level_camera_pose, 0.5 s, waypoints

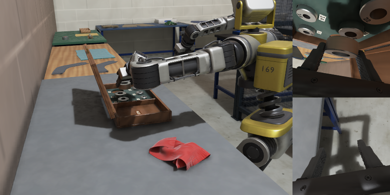R 177 353 1594, -28 84 46, 85 -1 52, 64. L -111 384 1283, -36 67 65, -87 0 -49, 62. Base. Camera 470, -1 34 94, 100 2 0
R544588649472584546585499552064 L472596571464567565413500451062 B500500500

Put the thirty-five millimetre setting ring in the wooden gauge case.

R544588649472584546585500553064 L469596580461567563414500448052
